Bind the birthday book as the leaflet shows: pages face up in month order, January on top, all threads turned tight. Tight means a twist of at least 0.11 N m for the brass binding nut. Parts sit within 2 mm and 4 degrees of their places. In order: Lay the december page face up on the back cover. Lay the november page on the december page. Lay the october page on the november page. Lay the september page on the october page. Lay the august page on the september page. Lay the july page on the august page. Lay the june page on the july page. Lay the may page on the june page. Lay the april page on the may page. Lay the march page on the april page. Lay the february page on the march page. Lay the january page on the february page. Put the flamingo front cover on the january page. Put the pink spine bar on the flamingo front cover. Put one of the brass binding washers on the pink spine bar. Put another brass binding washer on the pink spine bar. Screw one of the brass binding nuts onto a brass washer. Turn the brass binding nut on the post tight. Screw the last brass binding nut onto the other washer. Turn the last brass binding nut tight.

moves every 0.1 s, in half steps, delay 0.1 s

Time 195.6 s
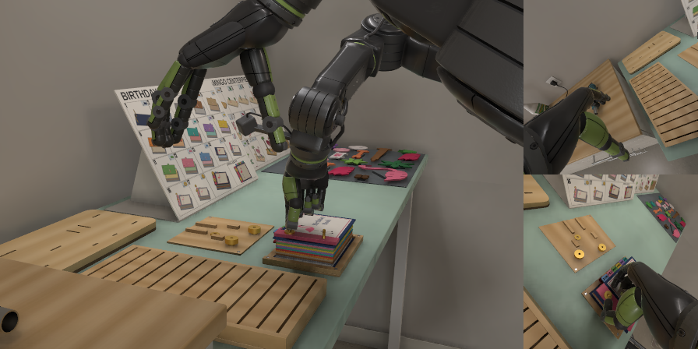C513 R512573470493598483502517598012t518528606i518567607m507544573r490541564l479540558e556496510 L489521391500600500596500471096t515512623i521394624m504394625r487393622l472396602e534498314

R462460535511470499500t500499500i500501500
R438476553517454497500i499501500r500500501
R421492568522442499500
R414502576519434501500m500500501
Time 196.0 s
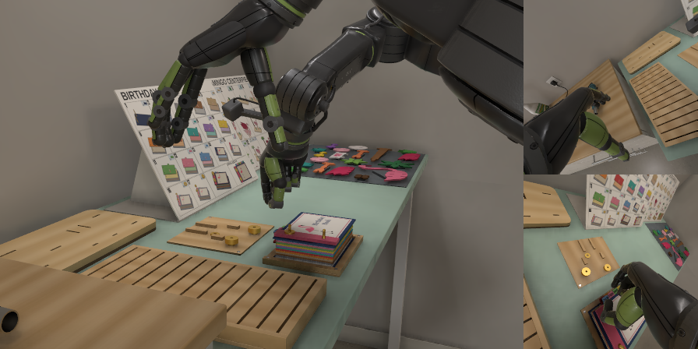C513 R502567479498600492476508597014t517527606i517567607m507544574r490541566l478539559e558492511 L489521391500600500596500471096t515512623i521394624m504394625r487393622l472396602e534498314

R416512575512432500500
R421524572505436502500
R431536562504446503500
R454552540502466503500
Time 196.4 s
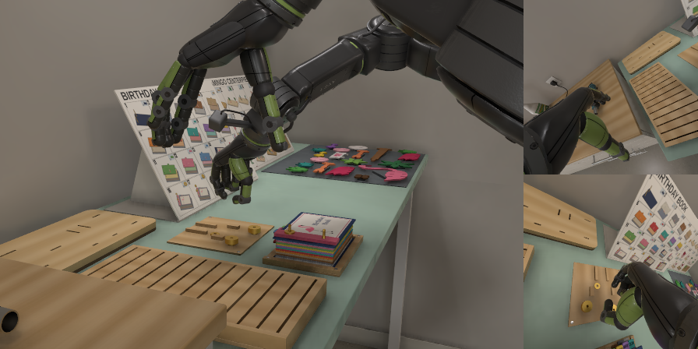C513 R484570495501600499434501575014t517527606i517567607m507544574r490541566l478539559e560496517 L489521391500600500596500471096t515512623i521394624m504394625r487393622l472396602e534498314

R473556522499482503500
R489546509
R498530501
R502516499
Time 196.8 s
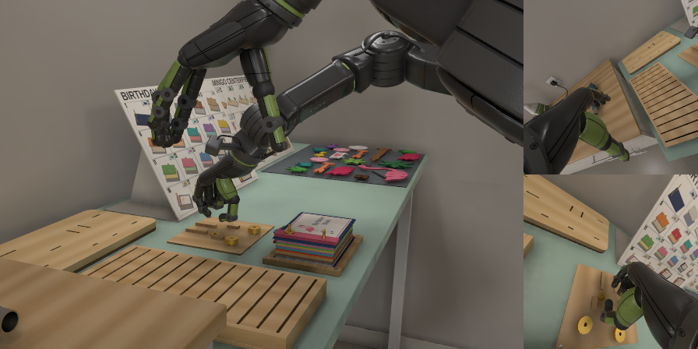C513 R479580500500600500425500567014t517527606i517568607m507544574r490541566l478539559e560503518 L489521391500600500596500471096t515512623i521394624m504394625r487393622l472396602e534498313

R503506501
hold
R502500499
hold
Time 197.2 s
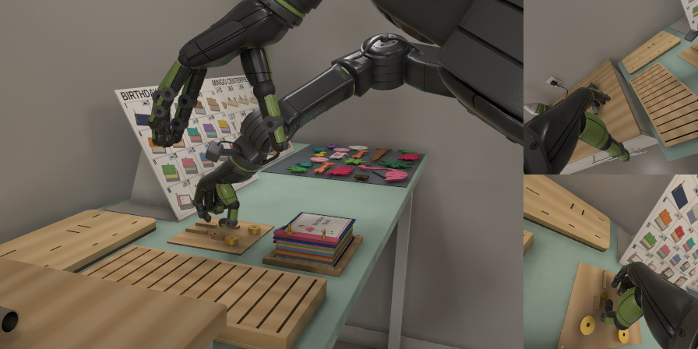C513 R479583499500600500426500567014t517527606i517568607m507544574r490541566l478539559e559505518 L489521391500600500596500471096t515512623i521394624m504394625r487393622l472396602e534498313

hold
hold
R502504499
R501512497
R502518499e493506492
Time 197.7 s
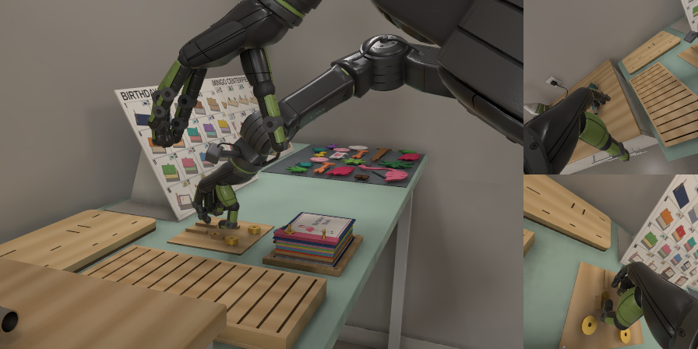C513 R478584499500600500426500567014t517527606i517568607m507544574r490541566l478539559e559505518 L489521391500600500596500471096t515512623i521394624m504394625r487393622l472396602e534498313

R502518499
R503514501
R503510501t500505500i500496501
hold
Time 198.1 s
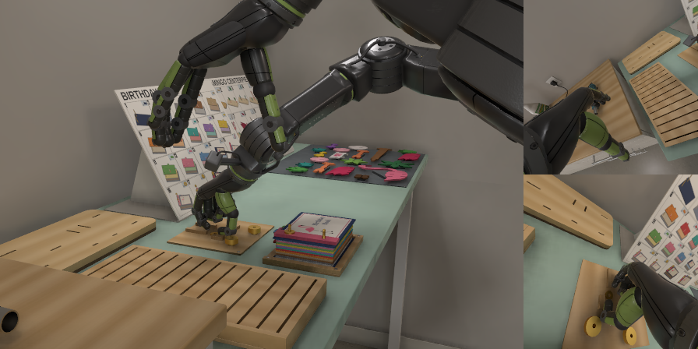C513 R478586499499600500426499567014t517527606i517567606m507544574r490541566l478539559e558506517 L489521391500600500596500471096t515512623i521394624m504394625r487393622l472396602e534498314

hold
Ri500496501
Rt500501500i500496501
Rt500501500
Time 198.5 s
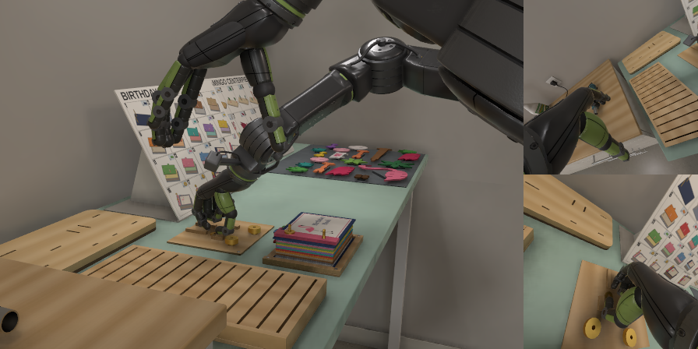C513 R478586499499600500426499567006t517532606i518562607m507544574r490541566l478539559e558506517 L489521391500600500596500471096t515512623i521394624m504394625r487393622l472396602e534498314

Rt500502500i500496501
Rt500503500
Rt500503500i500496501
Rt500503500i500496501
hold
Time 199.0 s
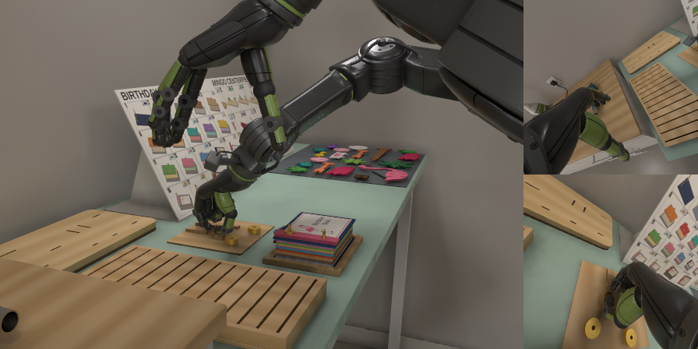C513 R478586499498600500426499567001t517535606i518559607m507544574r490541566l478539559e558506517 L489521391500600500596500471096t515512623i521394624m504394625r487393622l472396602e534498314

R507510496t500502500i500496501
Rt500497500i500496501
hold
Ri500496501
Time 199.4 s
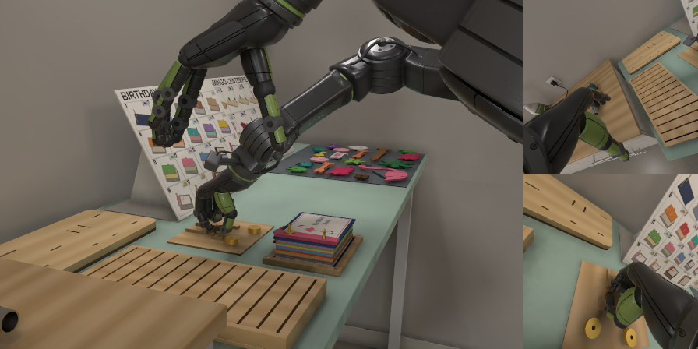C513 R478587499499600500426499567000t517535606i519555607m507544574r490541566l478539559e558506517 L489521391500600500596500471096t515512623i521394624m504394625r487393622l472396602e534498314

Rt500500499i500501501
Rt500504499i500499500m500500498r500500499l501500499
Rt500505498i500498499m500500497r500500497l501500497
Rm500500497
Rm500500497r500500497l501500497
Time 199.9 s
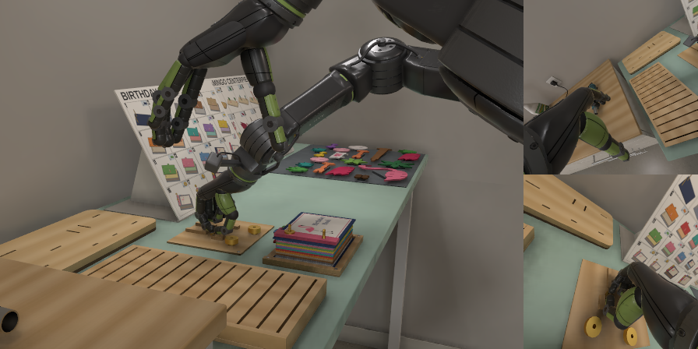C513 R478587499499600500426499567000t517537605i519553606m507544573r490541565l479539558e558507517 L489521391500600500596500471096t515512623i521394624m504394625r487393622l472396602e534498314

R503502498t501502500i500499500m500500497r500500497l500500498
R503496498m500500497l500500498
R505484497i500499500m500500497r500500497l500501498
R509466495t500502500i500498500m500500497
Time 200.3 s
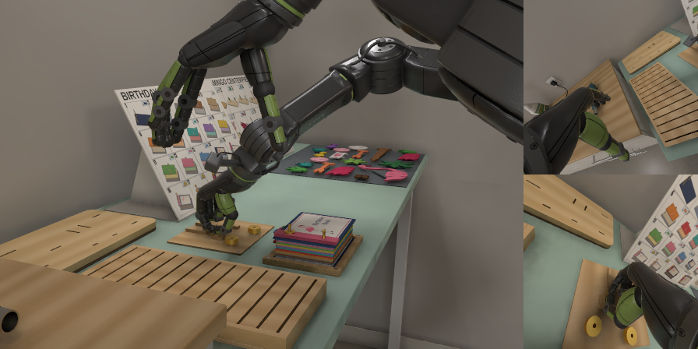C513 R478587499499600500426500567000t518539605i519551606m507544569r491540561l479539555e558506517 L489521391500600500596500471096t515512623i521394624m504394625r487393622l472396602e534498314

R517452493t500501500i500499501m500500497r499501498l500501498
R526434485500502500500m500500499l500501500
R541422475500504500500i500499500m500500501r500501500
R565428456500506500500r500500501l500500501
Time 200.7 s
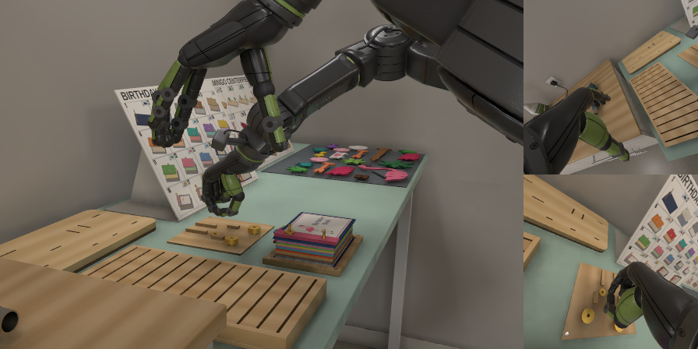C513 R482575496499600500426500568000t518539606i519551607m507544566r490541559l478541553e560500518 L489521391500600500596500471096t515512623i521394624m504394625r487393622l472396602e534498313

R587446442499510498500
R601468431499512498500r500500501l500500501e514458497
R607484428499512498500m499500501l501500501
R607494428501510497500
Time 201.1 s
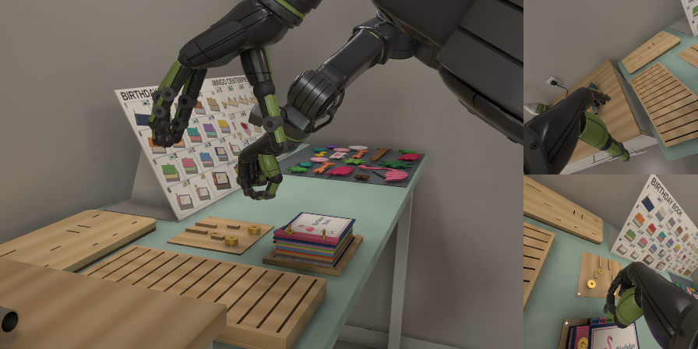C513 R501565483499600499431500573000t518539606i519551607m507544567r490541560l478541554e565490520 L489521391500600500596500471096t515512623i521394624m504394625r487393622l472396602e534498313

R604494428501510497500
R594496435499510498500
R578500447500508500500
R552514466
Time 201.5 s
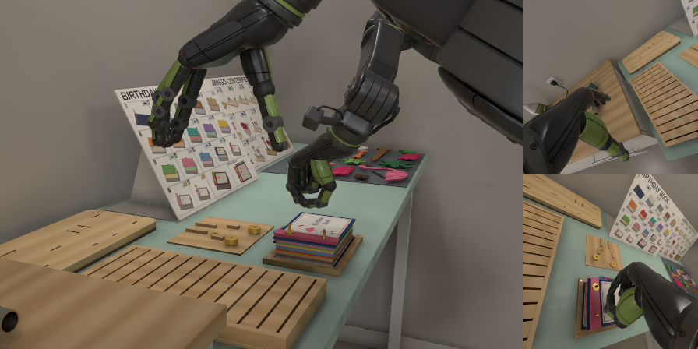C513 R522565468499600499437500577000t518539606i519551607m506544568r490541560l479541555e563486515 L489521391500600500596500471096t515512623i521394624m504394625r487393622l472396602e534498314

R528526484499502498500
R513522495
R504510500
R502502499
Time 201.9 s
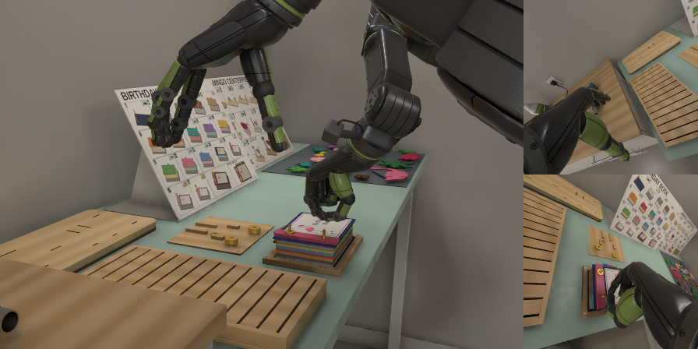C513 R527569465500600499438500578000t518539606i519551607m506544568r490541560l479541555e560488511 L489521391500600500596500471096t515512623i521394624m504394625r487393622l472396602e533498314

R502500499
hold
hold
R501498502500512500500e495494487
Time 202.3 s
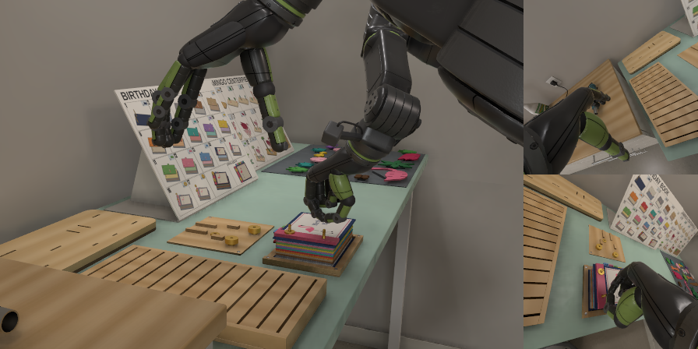C513 R527569464500600499438500578000t518539606i519551607m506544568r490541560l479541555e559488511 L489521391500600500596500471096t515512623i521394624m504394625r487393622l472396602e534498314

R500498504500526500500t500498501i500503500m500500502r500500502l500499501
R497496506500542500500t500493501i499511501r500498503l501499503
R495498507500556500500t500491499i498515500m500500502r500498504l500499504
R494498506500568500500t499490500i498513500m500500502l500499504
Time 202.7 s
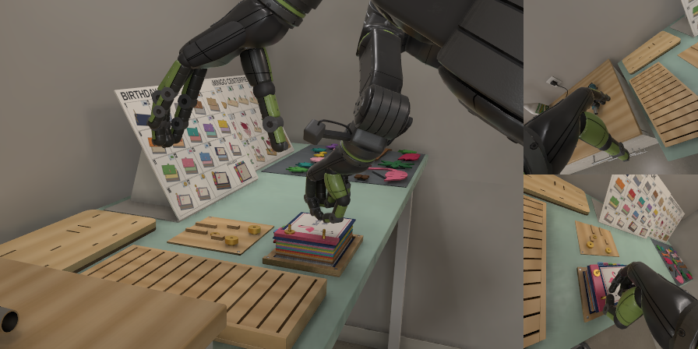C513 R526569465500600499458500591001t518535606i519558608m506544569r490540563l479539557e558488508 L489521391500600500596500471096t515512623i521394624m504394625r487393622l472396602e533498314

R495496507500578500500t500493501m500500502r500500502l500500502
R493494508500584500500t500496501m500500504
R493496508500584500500r500501501
R492496509500584500500
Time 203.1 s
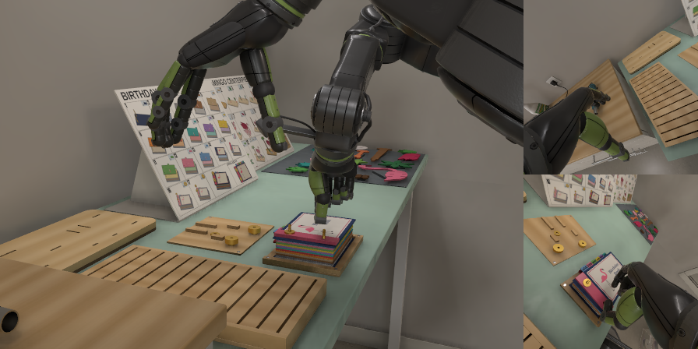C513 R524569466499600499509501600014t517527607i517568607m506544572r490539565l479539559e553492502 L489521391500600500596500471096t515512623i521394624m504394625r487393622l472396602e533498314

R492496509500586500500e490518490
R492496509500586500500e493518495
R492498509500586500500e497518502
R488498511500586500500
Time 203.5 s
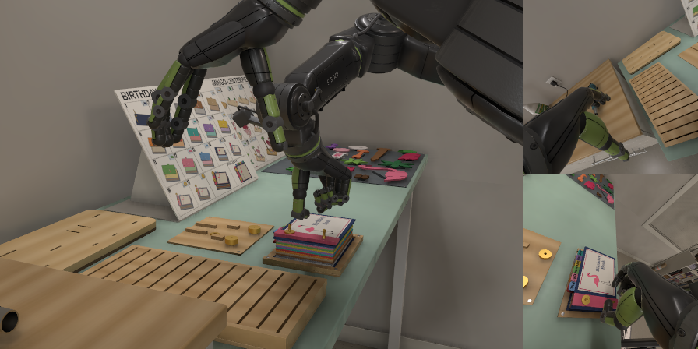C513 R522568468500600500573501568014t518526606i517568607m506544574r490540566l479539559e551496501 L489521391500600500596500471096t515512623i521394624m504394625r487393622l472396602e533498314

R484496516500586500500
R480496521500584500500
R473496522498584501500
R473496522498586501500
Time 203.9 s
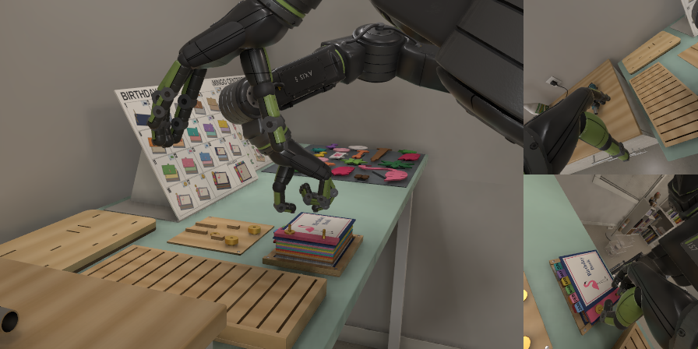C513 R517568472500600500600500510015t518526606i517568607m506544574r490540566l479539559e551501503 L489521391500600500596500471096t515512623i521394624m504394625r487393622l472396602e534498314

R473496522501586502500
R475496521501586502500
R475496521500584500500
R473496522498586501500e525498541
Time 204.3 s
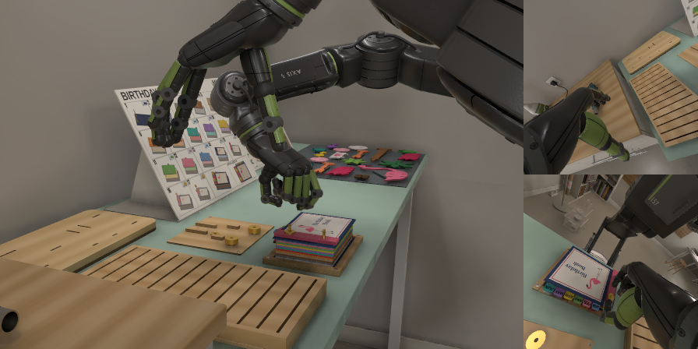C513 R511567476500600500585500447015t518526606i517568607m506544574r490540566l479539559e554504510 L489521391500600500596500471096t515512623i521394624m504394625r487393622l472396602e534498314

R472496523499586503500
R467494528501586502500
R459496533500586500500
R450496537501586502500
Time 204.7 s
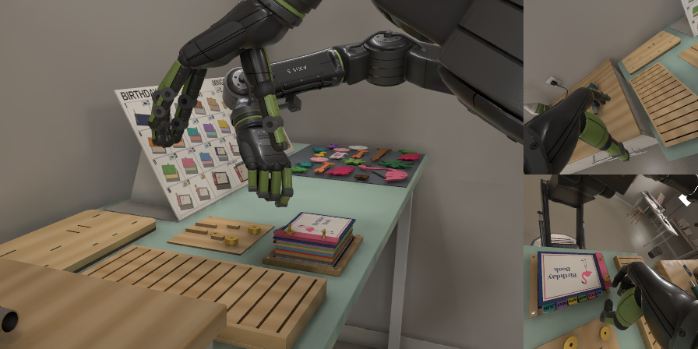C513 R503566482500600500535500406015t518526606i517568607m506544574r490540566l479539559e560503519 L489521391500600500596500471096t515512623i521394624m504394625r487393622l472396602e534498313

R443496541501586502500
R442494544499586503500
R442494544499586503500
R441494542501584502500
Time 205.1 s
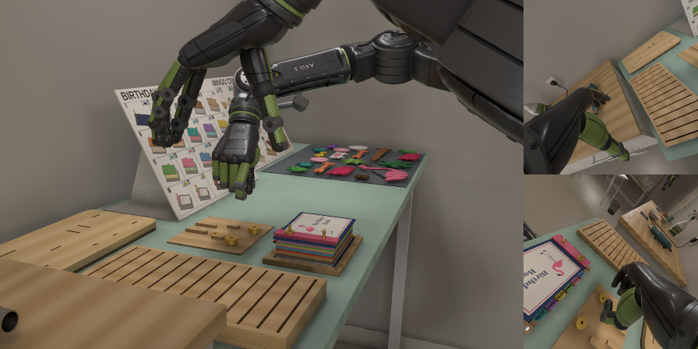C513 R491566491500600499471499404015t518526606i517568607m506544574r490540566l479539559e566502525 L489521391500600500596500471096t515512623i521394624m504394625r487393622l472396602e534498313

R444500539501580502500
R454520533502566503500
R467544523502548503500
R484558512503524501500
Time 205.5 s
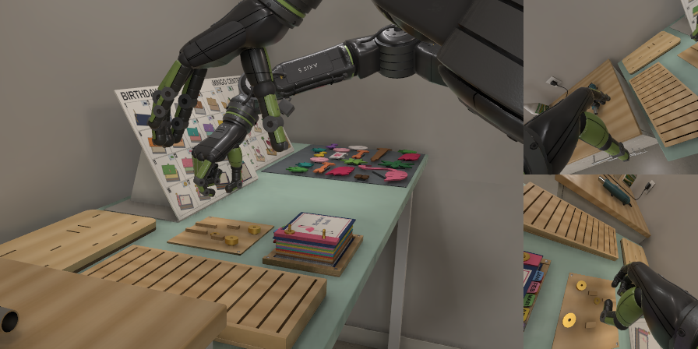C513 R479569499499600499425499433015t518526606i517568607m506544574r490540566l479539559e567499526 L489521391500600500596500471096t515512623i521394624m504394625r487393622l472396602e534498313

R497562502503508501500
R503550501
R503534501
R502518499
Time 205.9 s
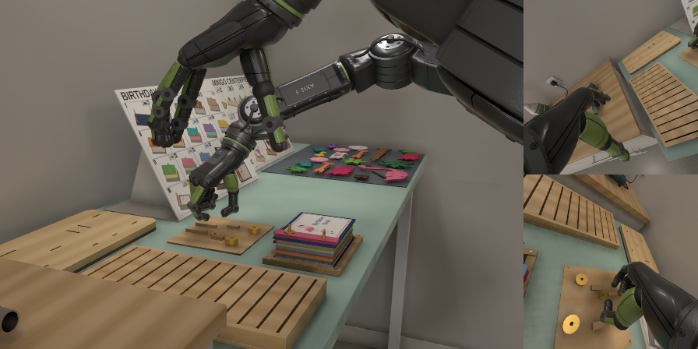C513 R478580500499600500421499439015t518526606i517568607m506544574r490540566l479539559e565504525 L489521391500600500596500471096t515512623i521394624m504394625r487393622l472396602e534498313

R503508498
hold
R503500501
hold
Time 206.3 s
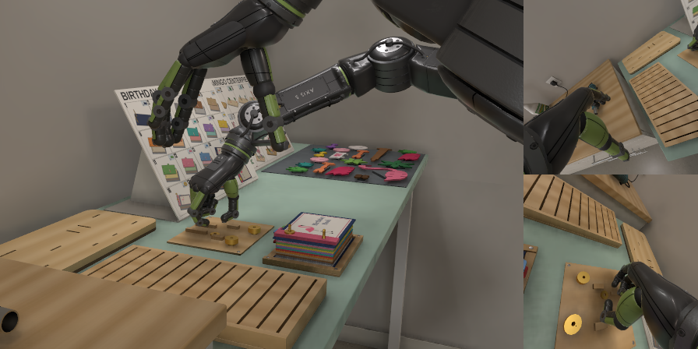C513 R478582500499600500421499439015t518526606i517568607m506544574r490540566l479539559e565506525 L489521391500600500596500471096t515512623i521394624m504394625r487393622l472396602e534498313

hold
hold
R503504496
R502512495497498499500
R503518496
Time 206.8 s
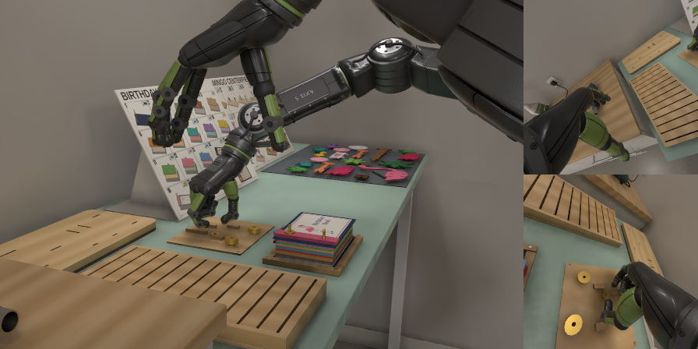C513 R478584499499600500421499439015t518526606i517568607m506544574r490540566l479539559e564506525 L489521391500600500596500471096t515512623i521394624m504394625r487393622l472396602e534498313

R502518499
R502512499
R502508499t500505500i501495500
R502504499
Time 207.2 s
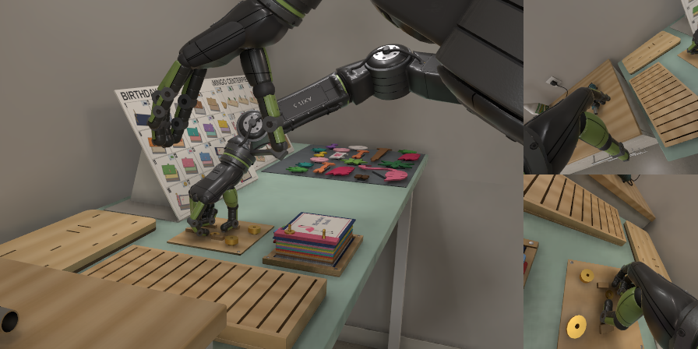C513 R478587499499600499421499438014t518526606i517568607m506544574r490540566l479539559e564510524 L489521391500600500596500471096t515512623i521394624m504394625r487393622l472396602e534498313

Ri500495500
R503498501i500495500
Rt500501500i500495500
Rt500501500i501495500
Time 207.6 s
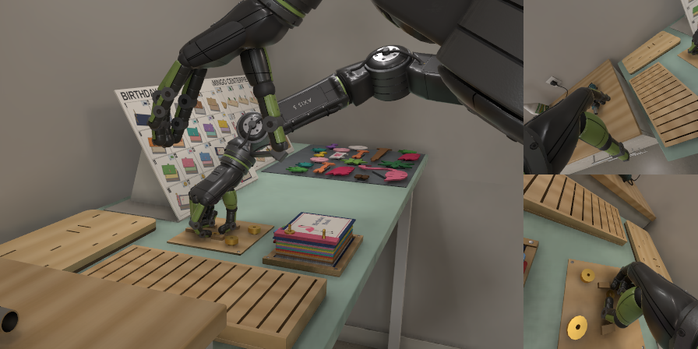C513 R478588499499600499421499438006t518531606i518561608m506544574r490540566l479539559e563510524 L489521391500600500596500471096t515512623i521394624m504394625r487393622l472396602e534498313

Rt500503500i501495500
Rt500500499i500499499
Rt500502498i500497498m500500498r500500499l500500499
Rt500503498m500500497r500500497l500500497
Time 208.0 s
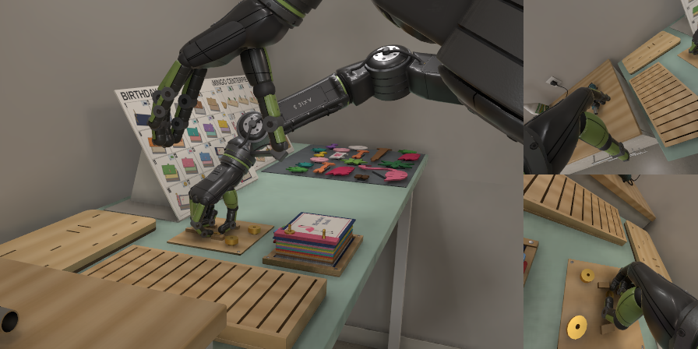C513 R478588499499600499421499438005t518531606i518559608m506544574r490540566l479539559e564510524 L489521391500600500596500471096t515512623i521394624m504394625r487393622l472396602e534498313

R503496501i501496498m500500497
R502490499t500503499m500500497r500500497
R502480499m500500497r500500497l501501498
R503466501m500500497l501501498
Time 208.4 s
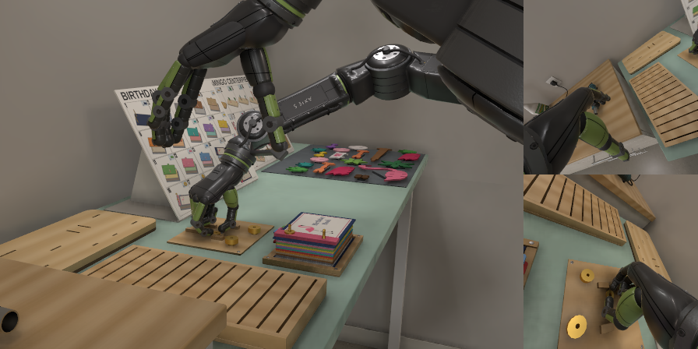C513 R478587499499600499421499438004t518532607i518560608m506544570r491540562l479539556e564510524 L489521391500600500596500471096t515512623i521394624m504394625r487393622l472396602e534498313

R503452501t500503498m500500497r500500497l500501498
R503432501e505456497
R506418499500494500500m500500497r499501498l500500498
R520426486500474500500
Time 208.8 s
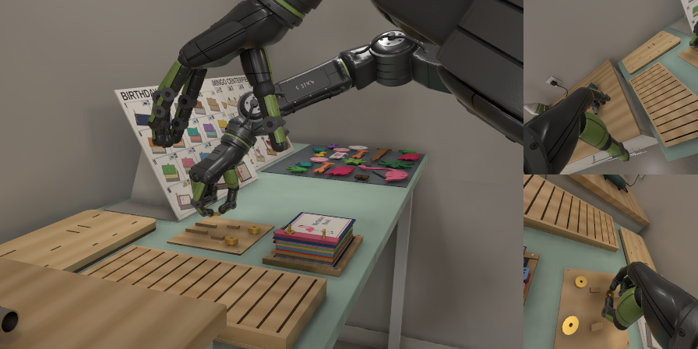C513 R478575499499600499422499438004t518532607i518560608m506544567r491540559l479541554e565503525 L489521391500600500596500471096t515512623i521394624m504394625r487393622l472396602e534498313

R535448476500454500500
R545474470500438500500m500501499r500501499l500501499
R549490465500430500500
R553496463500426500500
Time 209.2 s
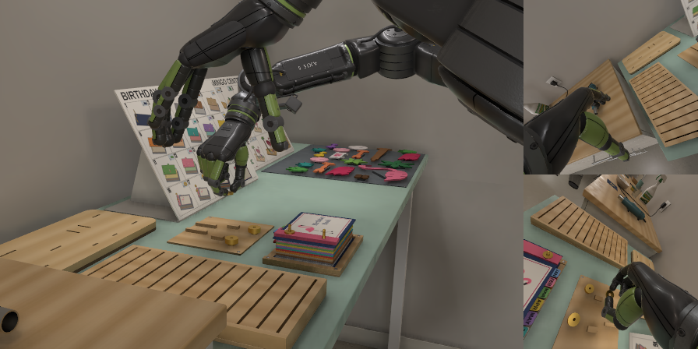C513 R484566495499600500443499417004t518532607i518560608m506544565r490541558l478541553e567500526 L489521391500600500596500471096t515512623i521394624m504394625r487393622l472396602e534498313

R555496462499424498500
R555496460499422498500
R555496460499422498500
R553496463500422500500
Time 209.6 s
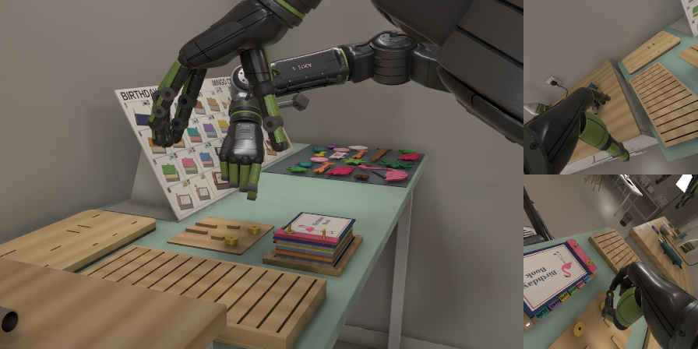C513 R497565485499600499504499400005t518532607i518560608m506545564r490542558l478541552e564503524 L489521391500600500596500471096t515512623i521394624m504394625r487393622l472396602e534498314

R549498465500424500500
R542498472499424498500
R534498479501424497500
R530498481500422500500e469496453
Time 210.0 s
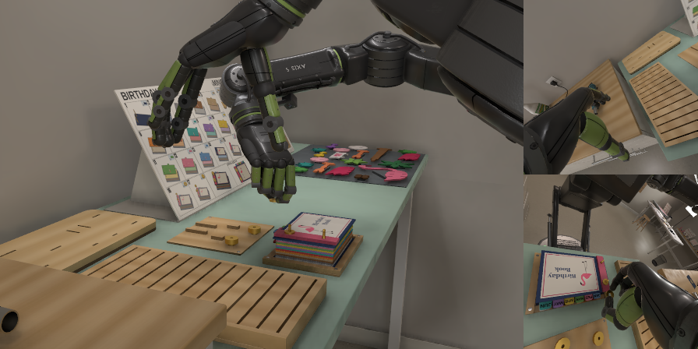C513 R505565479499600499552500414005t518532607i518560608m506545564r490542558l478541552e559504518 L489521391500600500596500471096t515512623i521394624m504394625r487393622l472396602e534498314

R529498482500424500500
R529496482500424500500
R530496481500424500500
R529496482500426500500
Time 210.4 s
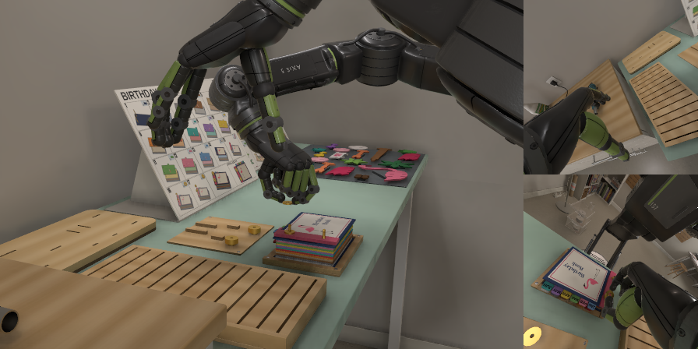C513 R512565474499600499593500464005t518532607i518560608m506545564r490542558l478541552e554503509 L489521391500600500596500471096t515512623i521394624m504394625r487393622l472396602e534498314

R528496484500424500500
R528496484500424500500
R527496483500426500500
R525498484500430500500e495480480
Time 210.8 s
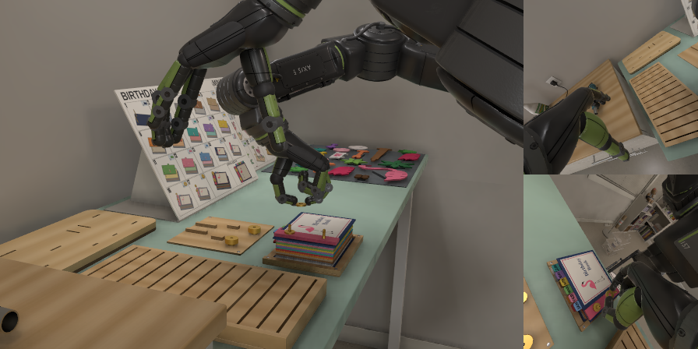C513 R518564470500600498598501521005t518532607i518560608m506545564r490542558l478541552e552500504 L489521391500600500596500471096t515512623i521394624m504394625r487393622l472396602e534498314

R523498487501434502500
R518498492501442502500
R515498494500446500500e501476486
R513496495500448500500e504464482
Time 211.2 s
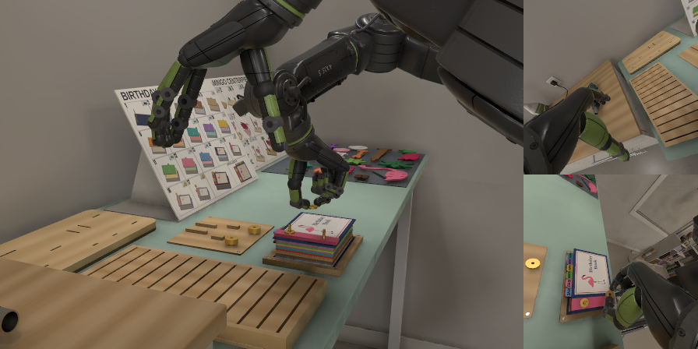C513 R522564467499600499577501563005t518532607i518560608m506545564r490542558l478541552e551496501 L489521391500600500596500471096t515512623i521394624m504394625r487393622l472396602e534498314

R513496495500448500500e505470488
R513498495500448500500
R513498495500446500500
R512498493500448500500
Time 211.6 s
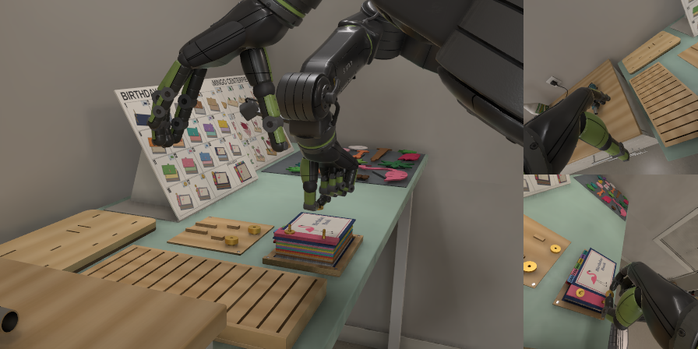C513 R524564466500600499551501586005t518532607i518560608m506545564r490542558l478541552e552490499 L489521391500600500596500471096t515512623i521394624m504394625r487393622l472396602e533498314

R512498493500450500500
R511498496500456500500
R510502497498464501500
R506516499498476501500
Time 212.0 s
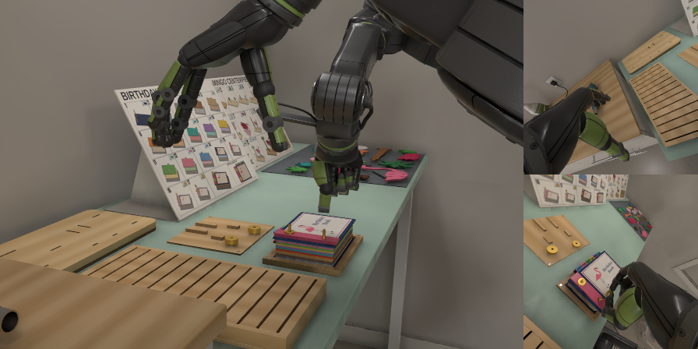C513 R526564464500600499515501599005t518532607i518560608m506545564r490542558l478541552e554488500 L489521391500600500596500471096t515512623i521394624m504394625r487393622l472396602e533498314

R504526500500488500500
R503522501
R503510501
hold
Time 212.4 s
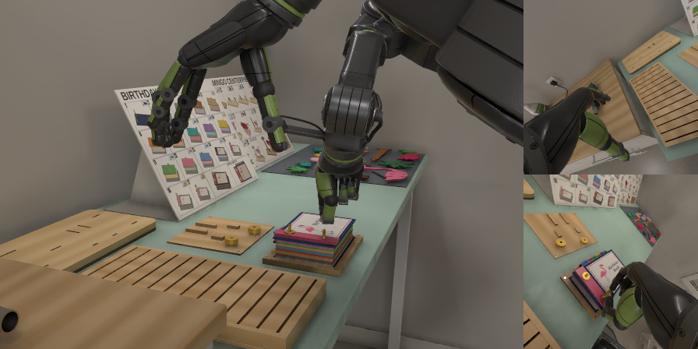C513 R527569464500600499503501600005t518532607i518560608m506545564r490542558l478541552e553490501 L489521391500600500596500471096t515512623i521394624m504394625r487393622l472396602e533498314

hold
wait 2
R501502502
R500504504
R502506503
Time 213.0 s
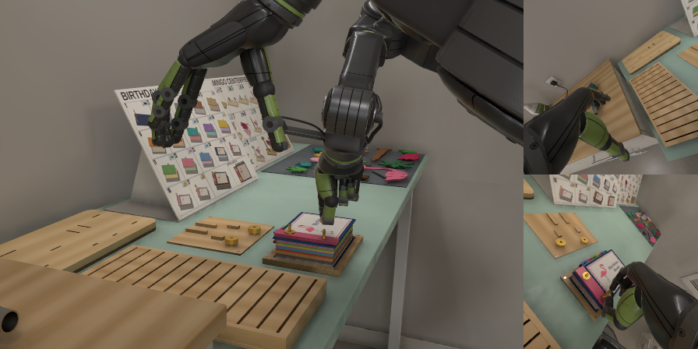C513 R527569464500600499504501600005t518532607i518560608m506545564r490542558l478541552e553490501 L489521391500600500596500471096t515512623i521394624m504394625r487393622l472396602e533498314

R502506503
R503508501
R503508501
R503508501
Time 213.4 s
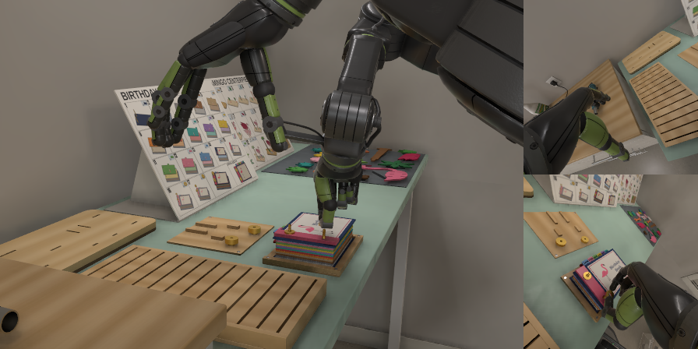C513 R526571464500600499504501600005t518532607i518560608m506545564r490542558l478541552e553491501 L489521391500600500596500471096t515512623i521394624m504394625r487393622l472396602e533498314

R503506501
R503506501
R501508502
R501508502
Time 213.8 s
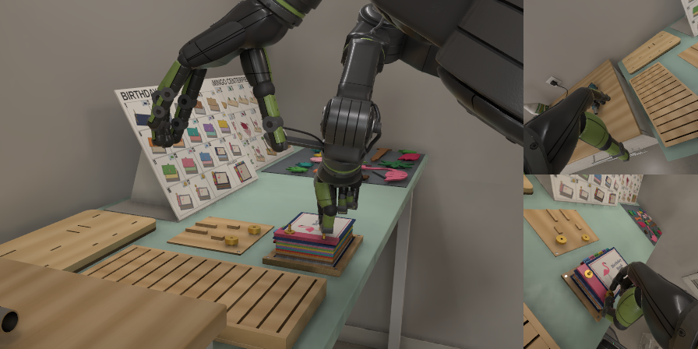C513 R527573464500600499504501600005t518532607i518560608m506545564r490542558l478541552e552492500 L489521391500600500596500471096t515512623i521394624m504394625r487393622l472396602e533498314

R503506501
R503506501
R503508501
R503508501
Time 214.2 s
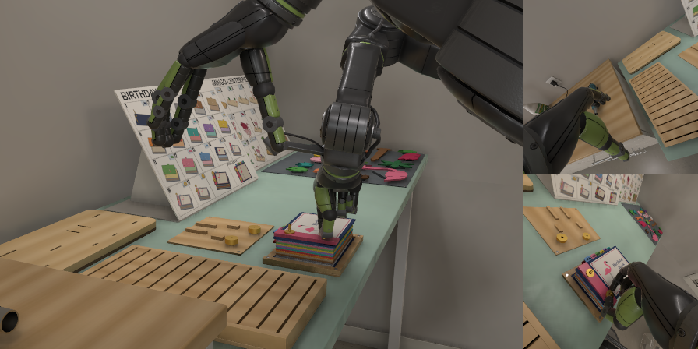C513 R526575464500600499504501600005t518532607i518560608m506545564r490542558l478541552e552493500 L489521391500600500596500471096t515512623i521394624m504394625r487393622l472396602e533498314

R503508501
hold
R503498501
hold
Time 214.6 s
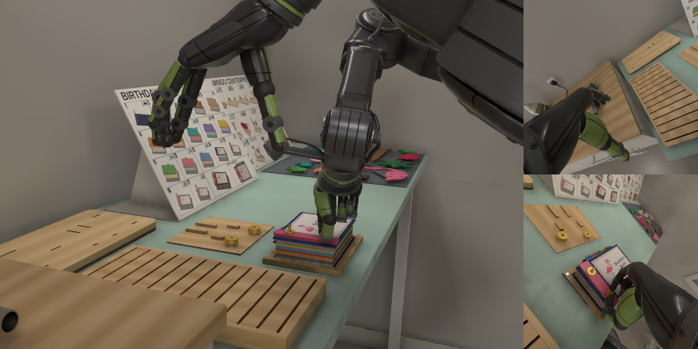C513 R527576464500600499504501600005t518532606i518560608m506545564r490542558l478541552e551494500 L489521391500600500596500471096t515512623i521394624m504394625r487393622l472396602e533498314

hold
hold
hold
hold
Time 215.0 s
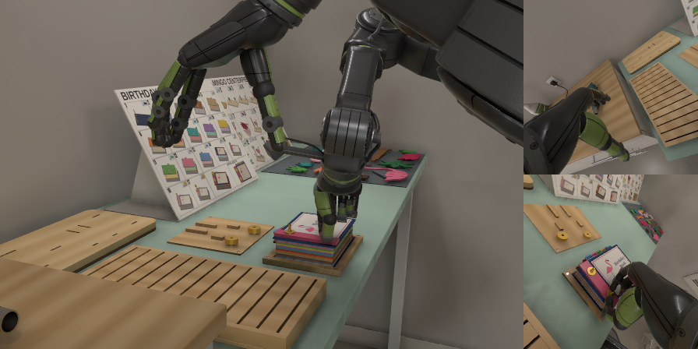C513 R527576464500600499504501600005t518532606i518560608m506545564r490542557l478541552e551494500 L489521391500600500596500471096t515512623i521394624m504394625r487393622l472396602e533498314

Rr500501500
Rt500501499i500498499
Rt500499500i500501500r500499500
Rt500496501i500503500r500499500
Rt500494502i500505500
Rt499496500i499505500m500499503r500500502l500499502
